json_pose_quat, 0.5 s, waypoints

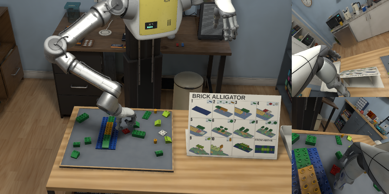R 454 -304 41, 0 -1 -100, -23 97 -1, 25, tips 15 22 122, 17 79 124, 7 47 80, -11 44 72. L 578 96 552, 0 0 -100, -100 0 0, 104, tips 9 10 133, 25 -112 135, 6 -113 135, -11 -113 131. Base. Camera 1781 -711 1222, -76 29 -58, 36 93 1
{"right": {"position": [0.454, -0.304, 0.041], "rotation": [0.001, 0.115, -0.993, 0.004], "gripper": 0.025, "thumb": [0.015, 0.022, 0.122], "index": [0.017, 0.079, 0.124], "middle": [0.007, 0.047, 0.080], "ring": [-0.011, 0.044, 0.072]}, "left": {"position": [0.578, 0.096, 0.552], "rotation": [0.000, 0.708, -0.707, -0.001], "gripper": 0.104, "thumb": [0.009, 0.010, 0.133], "index": [0.025, -0.112, 0.135], "middle": [0.006, -0.113, 0.135], "ring": [-0.011, -0.113, 0.131]}, "base": [0.000, 0.000, 0.000]}

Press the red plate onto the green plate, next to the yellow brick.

{"right": {"position": [0.456, -0.305, 0.024], "rotation": [0.000, 0.108, -0.994, 0.004], "gripper": 0.024, "thumb": [0.016, 0.022, 0.122], "index": [0.017, 0.080, 0.124], "middle": [0.006, 0.047, 0.080]}, "left": {"position": [0.578, 0.097, 0.552]}, "base": [0.000, 0.001, 0.000]}
